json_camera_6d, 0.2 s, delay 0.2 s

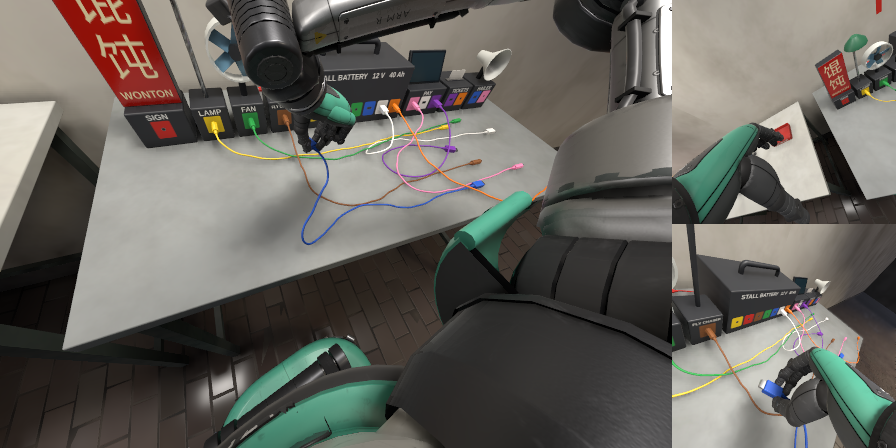R -41 -149 410, -23 42 88, 70 -55 45, 9, tips 15 32 124, 23 59 125, 6 54 124, -10 43 56, -22 42 51. L -387 -91 -57, -12 56 82, 55 73 -41, 96, tips 15 12 123, 21 -106 124, 4 -106 125, -13 -107 122, -28 -104 102. Base. Head -34 46. Camera 388, 12 -56 -82
{"right": {"position": [-0.041, -0.149, 0.410], "rotation": [-0.673, -0.720, 0.169, 0.703, -0.553, 0.446], "gripper": 0.009, "thumb": [0.015, 0.032, 0.124], "index": [0.023, 0.059, 0.125], "middle": [0.006, 0.054, 0.124], "ring": [-0.010, 0.043, 0.056], "little": [-0.022, 0.042, 0.051]}, "left": {"position": [-0.387, -0.091, -0.057], "rotation": [0.824, -0.406, 0.395, 0.553, 0.726, -0.409], "gripper": 0.096, "thumb": [0.015, 0.012, 0.123], "index": [0.021, -0.106, 0.124], "middle": [0.004, -0.106, 0.125], "ring": [-0.013, -0.107, 0.122], "little": [-0.028, -0.104, 0.102]}, "base": [0.000, 0.000, 0.000], "head": [-0.601, 0.801]}

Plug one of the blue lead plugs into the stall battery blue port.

{"right": {"position": [0.049, -0.199, 0.480], "rotation": [-0.525, -0.804, 0.278, 0.834, -0.421, 0.356], "gripper": 0.000, "thumb": [0.018, 0.058, 0.114], "index": [0.021, 0.047, 0.120], "middle": [0.005, 0.044, 0.119], "ring": [-0.010, 0.043, 0.056], "little": [-0.021, 0.041, 0.052]}, "left": {"position": [-0.387, -0.091, -0.057], "rotation": [0.824, -0.405, 0.396, 0.553, 0.726, -0.409], "gripper": 0.096, "thumb": [0.015, 0.012, 0.123], "index": [0.021, -0.106, 0.124], "middle": [0.004, -0.106, 0.125], "ring": [-0.013, -0.107, 0.122], "little": [-0.028, -0.104, 0.102]}, "base": [0.000, 0.000, 0.001], "head": [-0.601, 0.801]}
